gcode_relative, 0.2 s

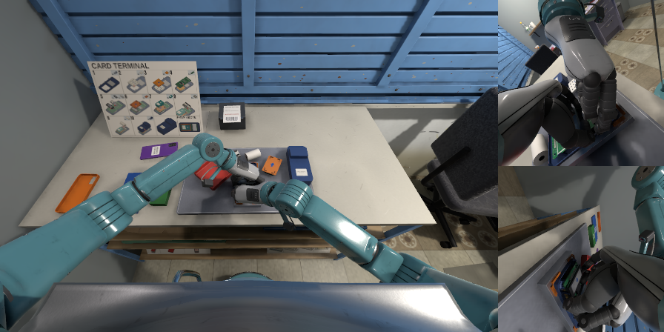R 409 5 52, 62 2 -79, -2 100 1, 42, tips 15 8 124, 15 86 125, 7 43 74. L 432 5 39, 0 -1 -100, -1 100 -1, 16, tips 17 -25 106, 17 -69 107, 6 -44 74. Base. Head 0 54. Camera 119 0 599, 58 0 -81, 0 -100 0

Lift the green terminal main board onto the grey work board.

T1 G91 G1 X0.0 Y0.0 Z0.0 A0.0 B0.0 C0.0 S34.1
T1 M100 (thumb) 0.0 1.0 0.0
T1 M100 (index) 0.0 -3.0 0.0
T2 G91 G1 X-0.4 Y1.0 Z-4.5 A0.0 B0.0 C0.2 S15.8
